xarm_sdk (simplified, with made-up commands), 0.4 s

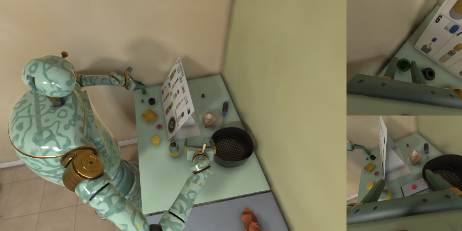R 519 -207 197, 38 76 -52, 89 -46 -2, 110. L 420 392 85, 72 10 -69, 15 -99 1, 35. Base. Camera 276 -597 1071, 19 55 -82, 90 -42 -8
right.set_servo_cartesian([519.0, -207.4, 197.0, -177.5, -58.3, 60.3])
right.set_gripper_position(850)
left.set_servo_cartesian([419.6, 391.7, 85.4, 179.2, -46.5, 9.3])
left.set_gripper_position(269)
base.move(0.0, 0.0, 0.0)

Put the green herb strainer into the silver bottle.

right.set_servo_cartesian([519.1, -207.4, 196.9, -177.5, -58.3, 60.3])
left.set_servo_cartesian([435.8, 367.7, 126.7, 179.3, -46.6, 8.8])
left.set_gripper_position(227)
